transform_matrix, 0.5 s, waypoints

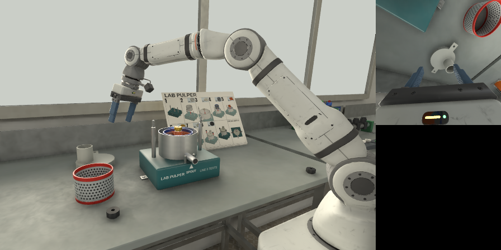R 634 419 185, 13 28 -95, -59 80 15, 76. Camera -162 568 332, 86 -46 -21, -47 -88 2
matrix: -0.800 -0.586 0.133 0.634 -0.538 0.797 0.276 0.419 -0.268 0.149 -0.952 0.185; gripper: 0.076

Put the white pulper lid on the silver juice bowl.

matrix: -0.392 -0.892 0.225 0.684 -0.771 0.451 0.450 0.545 -0.503 0.003 -0.864 0.117
